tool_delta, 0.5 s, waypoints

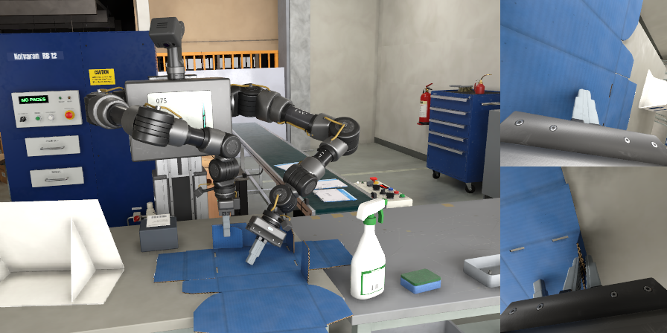R -92 526 1326, 0 100 -1, -11 1 99, 10. L -16 569 1204, -51 76 -40, -81 -58 -9, 0. Base. Camera 626, -1 23 97, 100 3 0

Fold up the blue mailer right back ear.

R511484501499500500550 L497492510501499500500 B500500500
